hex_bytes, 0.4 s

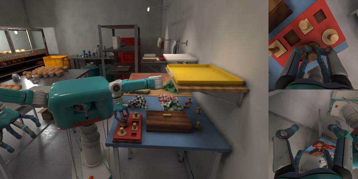R -425 357 421, 41 91 11, 29 -24 92, 100, tips 0 -57 123, 56 0 123, 0 56 123, -56 0 123. L -77 496 715, 19 97 -15, 7 -17 -98, 13, tips 0 11 122, 12 0 122, 0 -15 122, -13 0 122. Base. Camera 567, -1 38 93, 100 2 0

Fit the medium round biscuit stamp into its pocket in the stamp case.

80080080080080080035580080080080080080080080080080080080080081283789C7A080BFFF8008008008017F3809800800800800800800800800800
